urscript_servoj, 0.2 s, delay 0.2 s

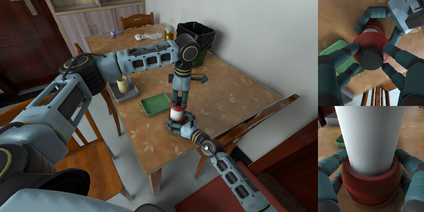R joints 27 11 -56 79 -112 14 -132, 526 139 36, 50 83 -24, 86 -52 1, 66, tips 20 -40 131, 19 42 131, -19 50 131, -19 -50 131. L joints 85 32 -80 85 85 -97 71, 526 138 163, 0 -1 -100, -95 -32 1, 36, tips 18 26 131, 19 -26 131, -19 -27 131, -19 27 131. Torso joints 639. Base. Head 26 48. Camera 124 35 578, 60 29 -74, 44 -90 0
servoj([0.4704, 0.1954, -0.9772, 1.3808, -1.9486, 0.2368, -2.3013]) # right
rq_move(104) # right
set_thumb([0.020, -0.040, 0.131]) # right
set_index([0.019, 0.042, 0.131]) # right
set_middle([-0.019, 0.050, 0.131]) # right
set_ring([-0.019, -0.050, 0.131]) # right
servoj([1.4777, 0.5640, -1.3880, 1.4816, 1.4858, -1.6898, 1.2319]) # left
rq_move(172) # left
set_thumb([0.018, 0.026, 0.131]) # left
set_index([0.019, -0.026, 0.131]) # left
set_middle([-0.019, -0.027, 0.131]) # left
set_ring([-0.019, 0.027, 0.131]) # left
set_torso([0.639])
set_base([0.000, 0.000, 0.0000])
set_head([0.4533, 0.8371])

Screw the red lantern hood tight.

servoj([0.4690, 0.1951, -0.9774, 1.3771, -1.9500, 0.2406, -2.2990]) # right
rq_move(137) # right
set_thumb([0.017, -0.011, 0.126]) # right
set_index([0.029, -0.006, 0.116]) # right
set_middle([-0.007, -0.005, 0.117]) # right
set_ring([-0.007, 0.006, 0.115]) # right
servoj([1.4767, 0.5644, -1.3877, 1.4846, 1.4810, -1.6894, 1.2978]) # left
rq_move(223) # left
set_thumb([0.018, 0.014, 0.131]) # left
set_index([0.019, -0.014, 0.131]) # left
set_middle([-0.019, -0.015, 0.131]) # left
set_ring([-0.019, 0.015, 0.131]) # left
set_base([0.000, 0.000, -0.0002])
